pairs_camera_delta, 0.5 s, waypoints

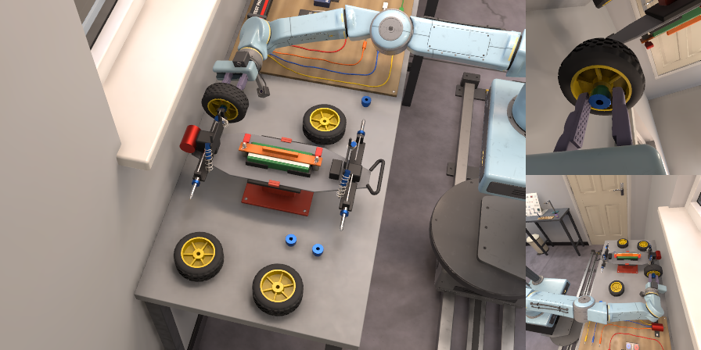R -65 -197 1538, -29 80 -53, 92 8 -39, 28. Base. Camera 1301, -2 -55 -83

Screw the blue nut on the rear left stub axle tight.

position x=-2 y=+1 z=+2 rotation rx=+1.5 ry=-3.5 rz=+3.3 grip=-12 | base forward=+0 left=+0 turn_left=+0.0
